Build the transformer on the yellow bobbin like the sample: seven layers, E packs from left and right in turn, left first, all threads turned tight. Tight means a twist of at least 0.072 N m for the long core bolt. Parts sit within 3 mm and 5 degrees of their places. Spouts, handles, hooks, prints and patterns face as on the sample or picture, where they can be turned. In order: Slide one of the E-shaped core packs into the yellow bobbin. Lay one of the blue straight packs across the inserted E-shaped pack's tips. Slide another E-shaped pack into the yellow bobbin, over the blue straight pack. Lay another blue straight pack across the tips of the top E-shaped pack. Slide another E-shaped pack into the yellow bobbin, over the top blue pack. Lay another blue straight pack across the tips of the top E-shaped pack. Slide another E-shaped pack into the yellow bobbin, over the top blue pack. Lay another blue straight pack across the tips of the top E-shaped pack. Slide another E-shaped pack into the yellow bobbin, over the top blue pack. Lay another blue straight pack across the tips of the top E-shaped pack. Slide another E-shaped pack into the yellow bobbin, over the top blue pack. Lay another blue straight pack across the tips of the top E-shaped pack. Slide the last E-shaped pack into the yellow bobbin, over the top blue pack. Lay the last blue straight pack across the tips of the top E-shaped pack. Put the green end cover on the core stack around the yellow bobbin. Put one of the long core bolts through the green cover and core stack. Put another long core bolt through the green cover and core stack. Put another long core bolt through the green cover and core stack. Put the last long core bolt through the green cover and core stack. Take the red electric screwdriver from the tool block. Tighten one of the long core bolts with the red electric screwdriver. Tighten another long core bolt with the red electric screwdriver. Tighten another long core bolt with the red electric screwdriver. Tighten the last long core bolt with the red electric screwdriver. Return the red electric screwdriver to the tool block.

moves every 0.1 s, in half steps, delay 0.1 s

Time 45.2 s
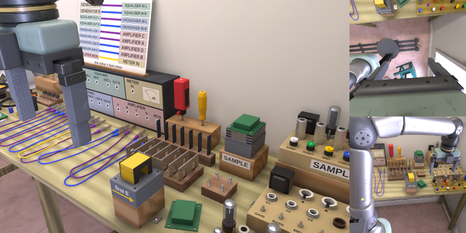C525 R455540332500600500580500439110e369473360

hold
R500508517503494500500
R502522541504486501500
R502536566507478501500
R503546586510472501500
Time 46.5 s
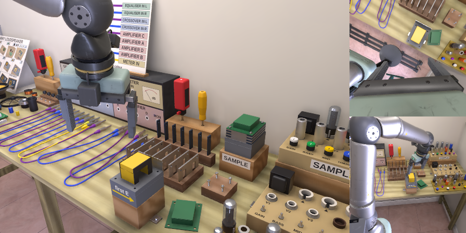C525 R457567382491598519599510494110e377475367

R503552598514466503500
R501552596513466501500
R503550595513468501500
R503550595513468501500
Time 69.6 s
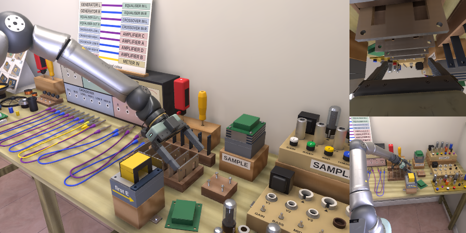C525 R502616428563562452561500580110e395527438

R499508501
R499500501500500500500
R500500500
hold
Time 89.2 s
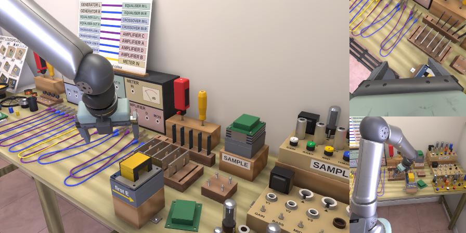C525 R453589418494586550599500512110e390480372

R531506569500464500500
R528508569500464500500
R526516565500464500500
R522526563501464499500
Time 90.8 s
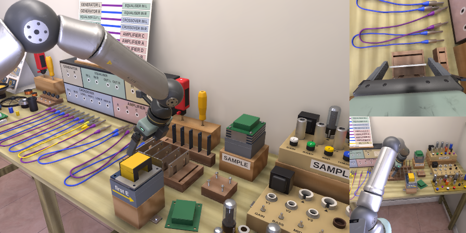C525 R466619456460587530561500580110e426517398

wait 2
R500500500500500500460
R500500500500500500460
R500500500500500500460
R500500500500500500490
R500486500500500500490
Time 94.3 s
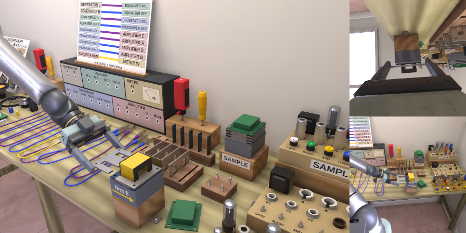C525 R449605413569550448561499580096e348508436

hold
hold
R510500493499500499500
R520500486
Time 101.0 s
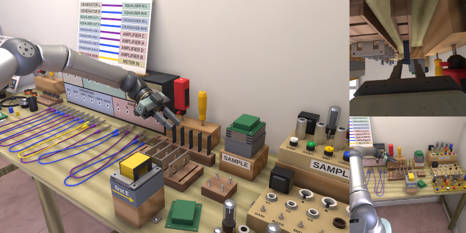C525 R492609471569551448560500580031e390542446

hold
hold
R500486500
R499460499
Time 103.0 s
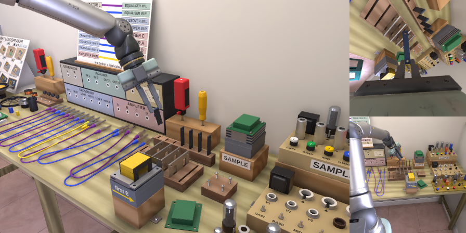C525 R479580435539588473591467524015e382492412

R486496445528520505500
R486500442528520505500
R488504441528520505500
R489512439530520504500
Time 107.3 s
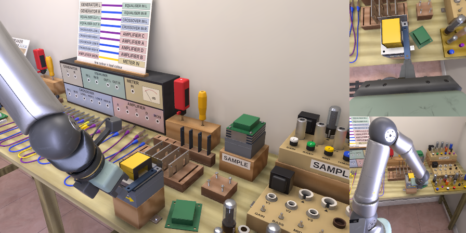C525 R464604380531586541580500439000e394481367

R510500513
R506500508
hold
hold
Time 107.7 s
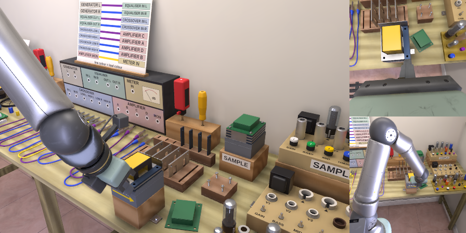C525 R466604383531586541580500439000e394482367

hold
R498480490493494499500
R497460483484488499500
R500456489477482498500
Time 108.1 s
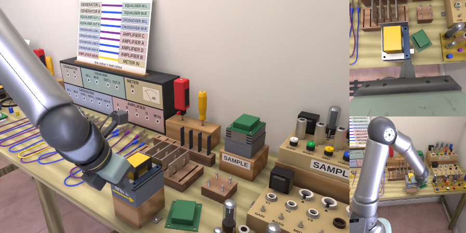C525 R466601381531587539581497442000e393481367

R507462501473478496540
R510466507470478496540
R511468508470478496540
R513468510470476496540
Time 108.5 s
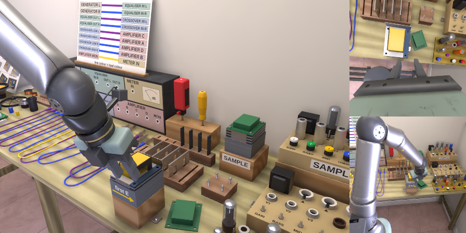C525 R468592381527593523590483460044e384477372

R511468511470476496540
R513474518472478495537
R515482528472478495500
R516492541472476498500
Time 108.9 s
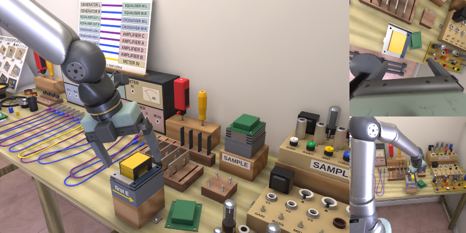C525 R471586386528596506595473482110e381477377

R518498551472476498500
R519500555470478496500
R518500556472478495500
R518500556472476495500
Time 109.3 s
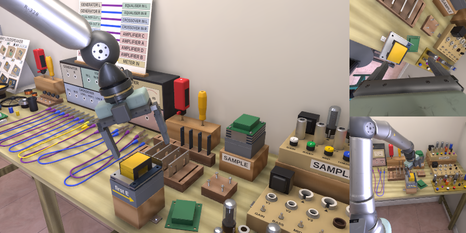C525 R475586398531595490595470506110e383480388

R519500555470476496500
R519500558470478496500
R519500558472478495500
R521500556472478495500e501532562
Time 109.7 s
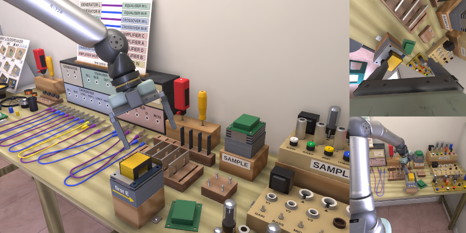C525 R479586409536590477592471527110e384484398

R521500556472476495500e501534562
R519506555472476498500e502536558
R522514546473478496500
R525530541472478495500
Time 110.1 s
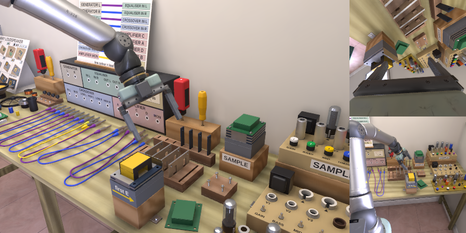C525 R484587422545582464583477551110e385494414

R526542536472476495500
R530554529472476495500
R530562524472476495500
R530566524470476496500
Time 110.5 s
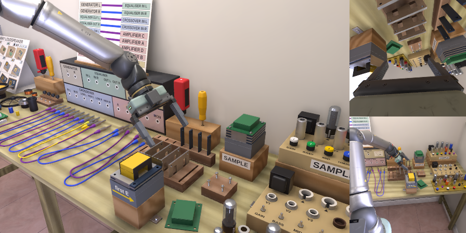C525 R490599429555571455571489569110e388508427

R529562522473478496500
R521562518480484497500
R511558511487490499500
R506550506494494497500
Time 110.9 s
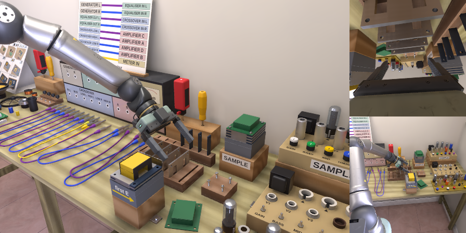C525 R495612433562562452562500579110e391522437

R501540501
R500524500
hold
hold
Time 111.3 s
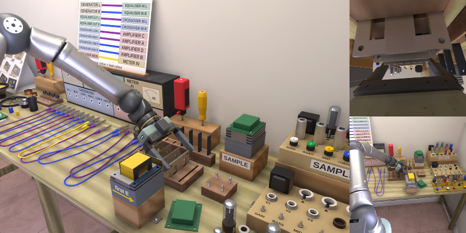C525 R495618433563561452561500579110e391526439

hold
R500500500500500500460
R500500500500500500460
R500500500500500500460
R500500500500500500490
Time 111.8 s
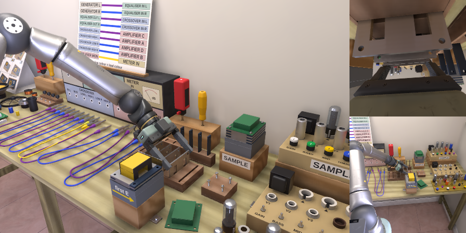C525 R495618433563561452561500579096e391526439

R500486500500500500490
R501460499501500501490
R500446494506500508500
R497450492514500520500
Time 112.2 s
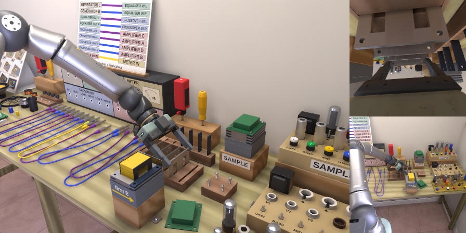C525 R496614433562562452561500579096e391523437

R497460489519500527500
R498464487522500529500
R503470483522500529500
R511478472523500528500
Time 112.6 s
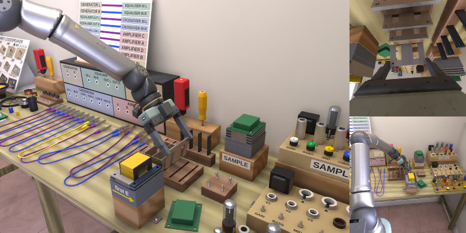C525 R495605431550578462561500579096e397509422

R518486459523500528500
R522488452522500529500
R523488450522500529500
R525490452523500528500
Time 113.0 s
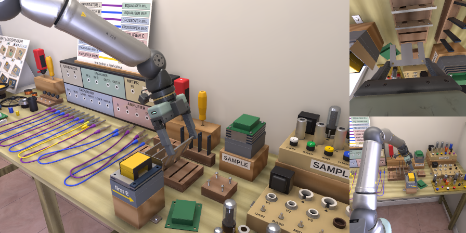C525 R499600421528593478561500579096e411502401

R525488449523500528500
R523488447522500529500
R522490449522500529500
R519492449522500529500
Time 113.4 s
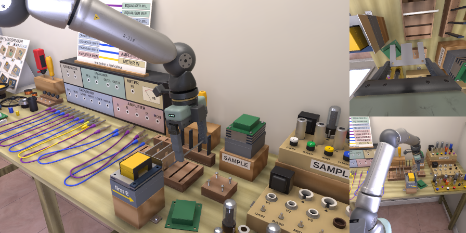C525 R504598411509599493561500579096e419504389

R509494450522500529500
R496500452523500528500
R484506454523500528500
R471512452522500529500e523524456
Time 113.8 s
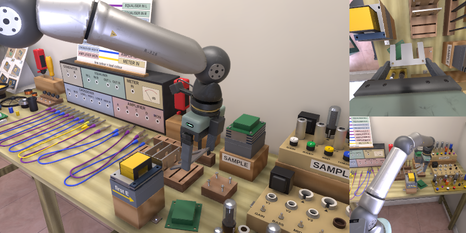C525 R505597400487599510561500580096e429511376

R461516454522500529500
R458516454522500529500
R460514453520500528500
R463514455520500528500
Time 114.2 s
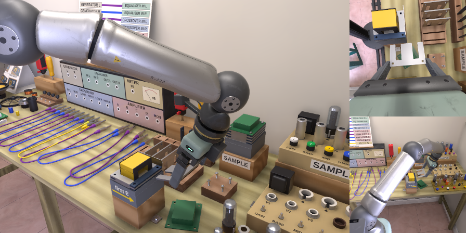C525 R498600390466590526560500580096e433516365

R466512469516500524500
R467508488510500515500
R476502502504500507500
R489500503
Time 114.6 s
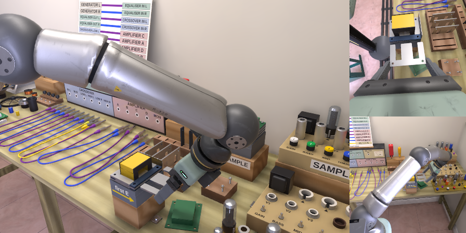C525 R489603383451579537561500580096e435519357

hold
hold
hold
R490498507
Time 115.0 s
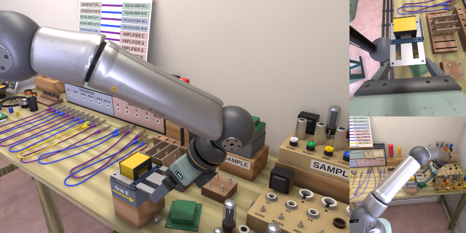C525 R488603383451579537561500580096e435519357

R480498514
R478500517
R478502517
R478500517
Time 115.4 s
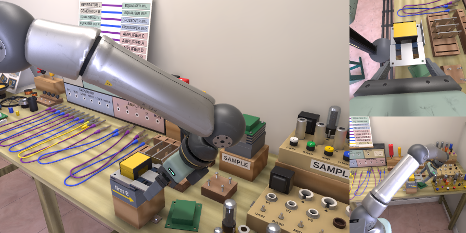C525 R484603386451579537561500580096e433516358

R478500517
R479500516
R482500513
R490500507
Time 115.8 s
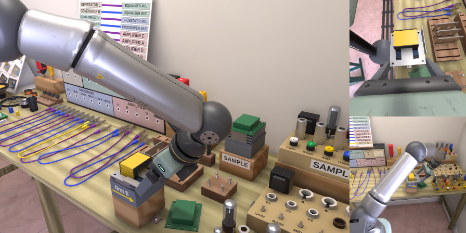C525 R479603390451579537561500580096e431512359

R497500503
hold
hold
R500500500500502500510
R500500500500502500509
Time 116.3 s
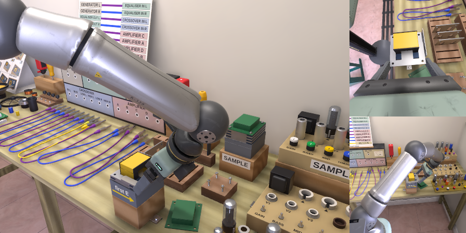C525 R479603391451579537561500579106e430511360

hold
hold
R507500493
R521500484
R527500481
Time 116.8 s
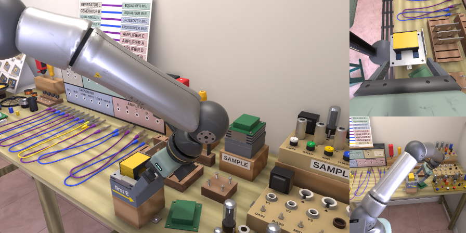C525 R480603390451579537561500579105e431513359

R520500486500498500500
R508500491
hold
R500500500
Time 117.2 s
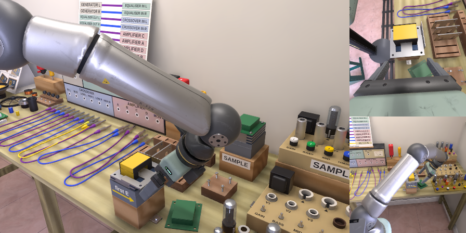C525 R483603387451579537561500580105e432515358

R500500500500500500464
hold
R500500500
hold
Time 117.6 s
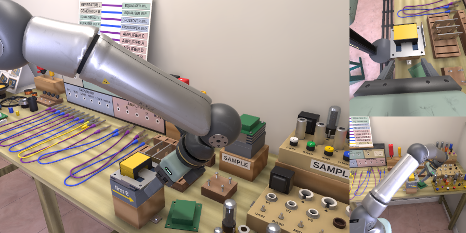C525 R483603387451579537561500580069e432515358

R496500504
R486502512
R479502516
R479500516
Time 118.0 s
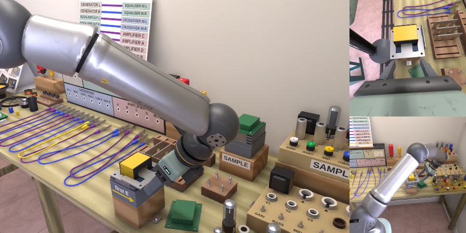C525 R482603388451579537561500580069e432514358

R482500513
R489500509
R494500506
hold
